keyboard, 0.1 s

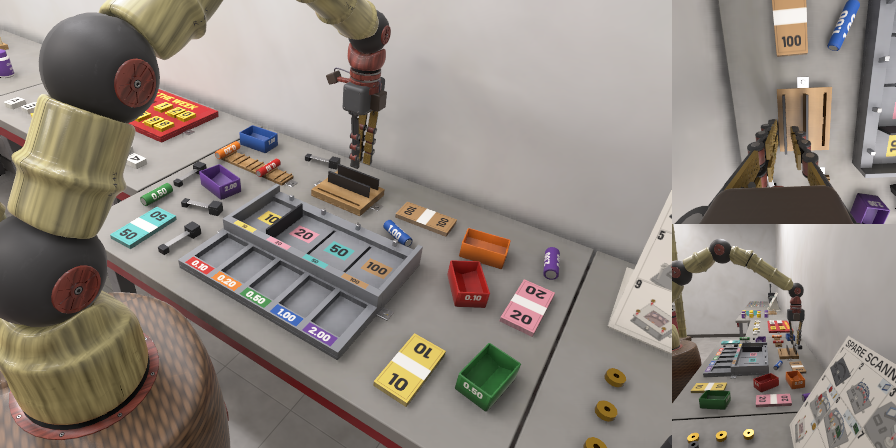R 76 555 1000, 0 100 0, -57 0 -82, 21. Base. Camera 630, 2 60 80, 100 -4 0

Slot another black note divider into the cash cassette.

> d1 f9 s1
